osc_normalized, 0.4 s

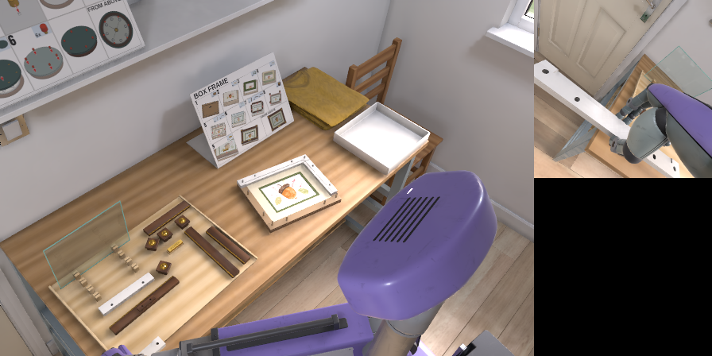R 399 503 102, 0 0 -100, 98 19 0, 25, tips 15 25 122, 24 65 123, 6 66 123, -8 28 64, -17 32 57. Base. Camera -172 552 1390, 52 -44 -73, -60 -80 6

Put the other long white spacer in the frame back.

[0.057, -0.033, 0.002, 0.000, 0.000, 0.000, 0.77, 0.000, 0.000, 0.000, 0.000, 0.000, 0.000, 0.000, 0.000, 0.000, 0.000, 0.000, 0.000, 0.000, 0.000, 0.000, 0.001, -0.002, 0.000]
